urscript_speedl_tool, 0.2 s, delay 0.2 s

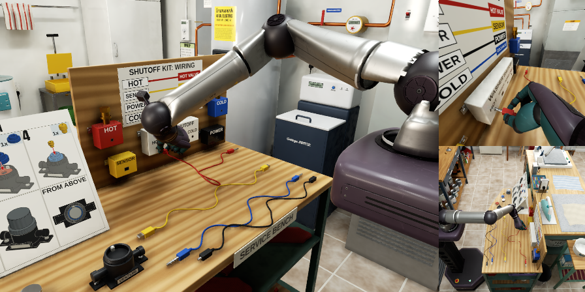R -159 370 889, -43 78 44, 71 -1 71, 2, tips 17 33 124, 16 57 126, 6 45 63, -10 43 56, -22 42 51. Base. Camera 467, 1 37 93, 100 -2 0

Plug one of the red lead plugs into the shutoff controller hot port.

speedl(in_tool([0.001, -0.004, 0.000, 0.00, 0.00, 0.00]), a=5)
rq_move(255)
set_thumb([-0.001, 0.010, -0.005])
set_index([-0.001, -0.008, -0.006])
set_middle([0.000, 0.000, -0.006])
set_ring([0.000, 0.000, 0.000])
set_little([0.000, 0.000, 0.000])
set_base([0.000, 0.000, 0.00])
